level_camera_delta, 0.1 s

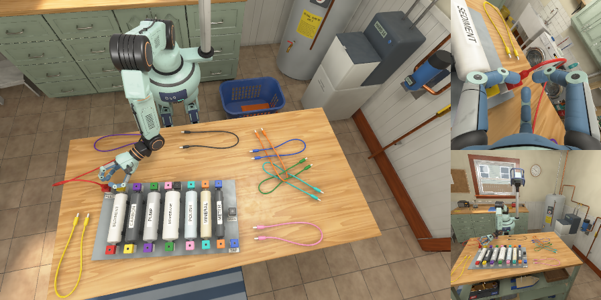R -443 845 260, -71 23 -67, -71 -28 65, 23, tips 0 -19 133, 18 9 133, -16 10 133. Base. Camera 937, 4 90 44, 100 -4 0

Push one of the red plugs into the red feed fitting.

R528487531500500500498t500501500i498500500m500500500
